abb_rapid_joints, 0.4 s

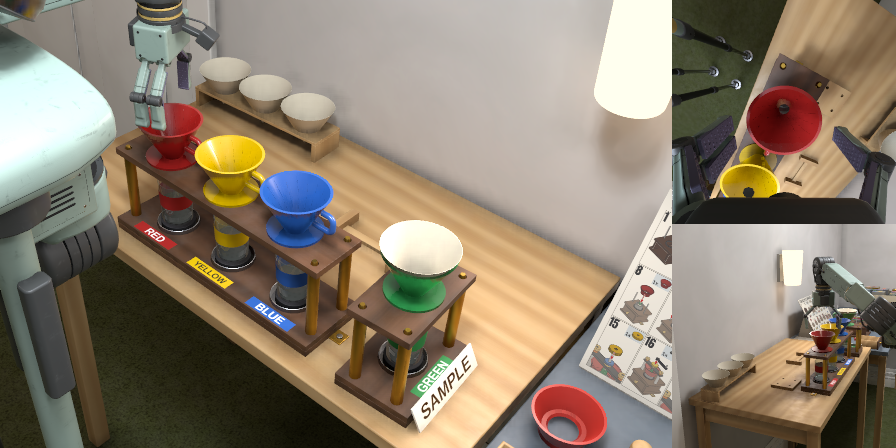R joints -90 110 51 122 51 108 19, 505 112 255, 0 0 -100, 90 44 0, 115. Torso joints 603. Base. Camera -180 -765 906, 62 48 -62, 65 -76 6
MoveAbsJ [-90.5,109.8,51.1,122.2,50.5,108.4,18.7], vmax, fine, tool0;
g_MoveTo 115.0;
Set_torso [603.2];
Set_base [0.0,0.0,0.0];

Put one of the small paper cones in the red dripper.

MoveAbsJ [-90.5,109.7,51.3,122.0,50.7,108.5,18.9], vmax, fine, tool0;
Set_base [0.8,4.5,0.0];
